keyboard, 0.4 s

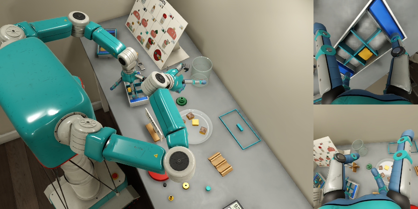R 116 939 763, 56 57 60, -9 77 -64, 44, tips 0 -29 123, 91 0 113, 0 28 123, -91 0 113. L -124 1224 939, 0 100 0, 27 0 -96, 126, tips 0 74 123, 96 0 109, 0 -72 123, -96 0 109. Base. Camera 1272, 1 83 56, 100 -1 0

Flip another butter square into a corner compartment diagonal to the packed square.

R> d5 f4 s3 k1 j1 L> d1 r5 w1 x4 thumb 0 -10 0 index 1 0 -1 middle 0 8 0
